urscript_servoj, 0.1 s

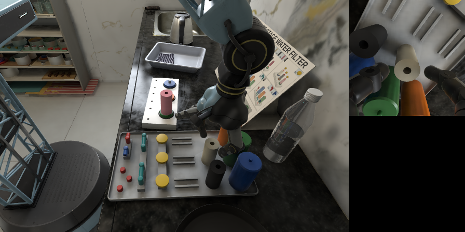R joints 34 57 18 82 -20 46 -129, 774 -297 103, -2 3 -100, -49 87 3, 53, tips 0 -39 176, 30 124 157, 0 37 178, -30 125 157. Torso joints 625. Base. Camera 619 -618 516, 9 72 -69, 99 -10 3
servoj([0.5993, 0.9996, 0.3178, 1.4269, -0.3502, 0.7984, -2.2527])
rq_move(166)
set_thumb([0.000, -0.039, 0.176])
set_index([0.030, 0.124, 0.157])
set_middle([0.000, 0.037, 0.178])
set_ring([-0.030, 0.125, 0.157])
set_torso([0.625])
set_base([0.000, 0.000, 0.0000])

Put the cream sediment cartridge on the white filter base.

servoj([0.5961, 1.0181, 0.3129, 1.4237, -0.3553, 0.7809, -2.2494])
rq_move(167)
set_thumb([0.000, -0.040, 0.176])
set_index([0.030, 0.124, 0.158])
set_middle([0.000, 0.038, 0.178])
set_base([0.000, 0.000, -0.0001])
